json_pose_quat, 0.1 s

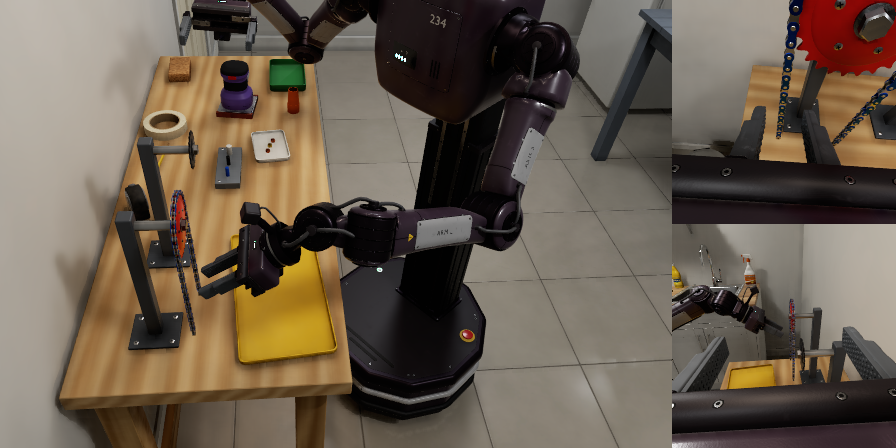R 440 -249 402, 67 74 -7, 74 -67 6, 110. L 703 70 193, 65 -53 -54, -63 -78 1, 34. Camera 996 624 884, -53 -51 -68, -72 69 4
{"right": {"position": [0.440, -0.249, 0.402], "rotation": [0.254, -0.660, -0.316, -0.633], "gripper": 0.110}, "left": {"position": [0.703, 0.070, 0.193], "rotation": [0.162, 0.828, -0.293, 0.450], "gripper": 0.034}}

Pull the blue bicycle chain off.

{"right": {"position": [0.440, -0.249, 0.403], "rotation": [0.254, -0.659, -0.317, -0.633]}, "left": {"position": [0.720, 0.058, 0.173], "rotation": [0.161, 0.826, -0.293, 0.453], "gripper": 0.030}}
